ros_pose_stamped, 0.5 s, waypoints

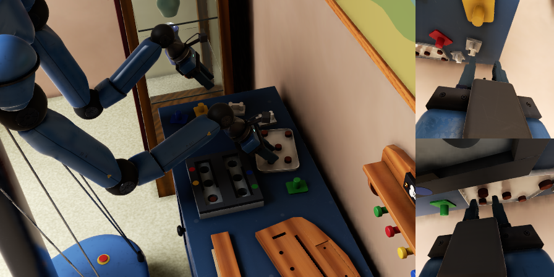R 683 -63 38, 63 -2 -78, 3 100 0, 31. L 568 264 106, 57 -10 -82, 17 98 0, 37. Base. Camera 336 -1272 1198, 10 75 -65, 98 -20 -8
right_pose: {position: {x: 0.6832, y: -0.0628, z: 0.0384}, orientation: {x: 0.015, y: 0.942, z: -0.006, w: 0.334}}
right_gripper: {position: 0.0310}
left_pose: {position: {x: 0.5676, y: 0.2644, z: 0.1062}, orientation: {x: 0.083, y: 0.950, z: -0.026, w: 0.300}}
left_gripper: {position: 0.0370}
base: {forward: 0.0000, left: 0.0000, turn_left: 0.000}

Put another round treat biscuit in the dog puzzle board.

right_pose: {position: {x: 0.6839, y: -0.0634, z: 0.0304}, orientation: {x: 0.015, y: 0.942, z: -0.006, w: 0.335}}
right_gripper: {position: 0.0180}
left_pose: {position: {x: 0.5676, y: 0.2644, z: 0.1062}, orientation: {x: 0.086, y: 0.950, z: -0.025, w: 0.297}}
base: {forward: -0.0004, left: 0.0001, turn_left: 0.000}
